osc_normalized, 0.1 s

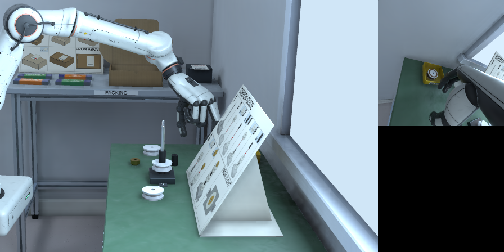R 702 187 72, 0 -1 -100, 89 -45 1, 70, tips 21 21 176, 34 113 178, 9 112 178, -14 57 94, -30 56 85. Camera 697 -1702 621, -1 96 -27, 100 2 4

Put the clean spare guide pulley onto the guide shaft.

[-0.137, 0.001, -0.009, 0.005, 0.000, 0.032, -0.03, 0.000, 0.000, 0.000, 0.000, 0.000, 0.000, 0.000, 0.000, 0.000, 0.000, 0.000, 0.000, 0.000, 0.000, 0.000]
